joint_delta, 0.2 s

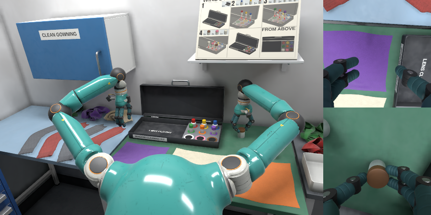R joints 127 83 -76 83 103 -100 -72, 580 -349 51, 0 1 -100, -21 98 1, 28, tips 0 -24 145, 12 21 146, -12 23 146. L joints 153 82 -83 101 -60 107 43, 472 237 168, 0 0 -100, 98 -22 0, 59, tips 0 39 145, 12 -38 147, -12 -37 146. Torso joints 264. Base. Camera -530 -111 698, 90 14 -42, 12 -99 -8

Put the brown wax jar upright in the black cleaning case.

R501500501499500498500485t500508498i500494498m500494499 L500500500500500500500501t500500500i500500500m500500500
